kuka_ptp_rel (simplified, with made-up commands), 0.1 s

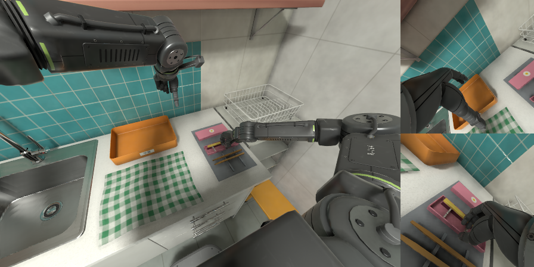R joints 85 75 -112 114 42 -42 63, 491 -331 55, 0 1 -100, 100 1 0, 15, tips 13 26 105, 20 53 105, 5 53 105, -8 34 54, -18 33 48. L joints 129 -5 -115 72 100 -67 75, 557 -113 348, 0 0 -100, -100 0 0, 81, tips 13 11 103, 20 -89 104, 6 -90 105, -8 -34 56, -18 -33 50. Torso joints 825. Base. Camera 129 -35 588, 65 -28 -70, -39 -92 0

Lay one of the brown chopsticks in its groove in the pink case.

R: PTP_REL {A1 -0.38, A2 0.68, A3 0.00, A4 1.02, A5 -0.52, A6 -0.59, A7 0.30}
R: GRIP(14.2)
R: SET_little({little_x -0.3, little_y 0.1, little_z 1.0})
L: PTP_REL {A1 -0.04, A2 0.00, A3 -0.01, A4 -0.06, A5 0.00, A6 0.01, A7 -0.05}
